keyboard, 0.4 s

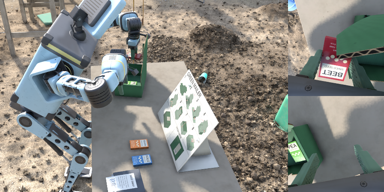R -93 1002 1487, 9 98 19, -23 21 -95, 72. L -47 1033 1886, 0 100 1, -23 1 -97, 54. Base. Camera 1948, 1 58 81, 100 -1 0

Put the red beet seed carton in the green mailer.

L> a10 f14 s98 q5 x4
